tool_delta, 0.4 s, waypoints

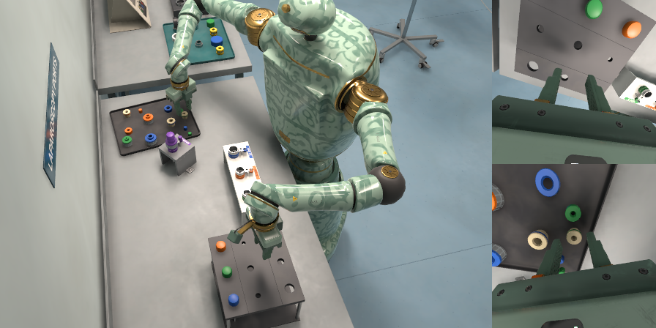R -243 1206 1299, 0 100 -2, 70 1 71, 41. L 42 1023 587, 0 100 0, -39 0 92, 40. Base. Camera 1254, 0 76 65, 100 0 0

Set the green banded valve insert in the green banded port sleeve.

R500500515500500500500 L500500500
